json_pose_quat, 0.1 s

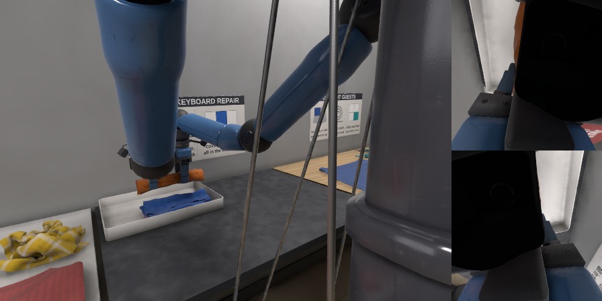R 646 -16 113, 11 0 -99, 99 -2 11, 48. L 648 99 113, 11 0 -99, -99 1 -11, 46. Base. Camera -199 290 388, 84 -51 -20, -52 -85 -4
{"right": {"position": [0.646, -0.016, 0.113], "rotation": [0.041, 0.711, 0.701, 0.039], "gripper": 0.048}, "left": {"position": [0.648, 0.099, 0.113], "rotation": [0.038, -0.702, 0.710, -0.038], "gripper": 0.046}, "base": [0.000, 0.000, 0.000]}

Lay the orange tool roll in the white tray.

{"right": {"gripper": 0.045}, "left": {"position": [0.647, 0.099, 0.113]}, "base": [0.002, 0.000, 0.000]}
